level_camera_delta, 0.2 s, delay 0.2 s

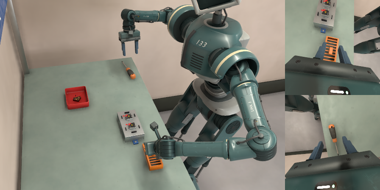R -31 849 1426, 8 98 -19, -93 0 -37, 62. L 86 918 806, -17 71 69, 97 0 24, 40. Base. Camera 1000, 3 63 78, 100 -4 0

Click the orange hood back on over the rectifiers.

R500500500500500500501 L499532499 B500500500
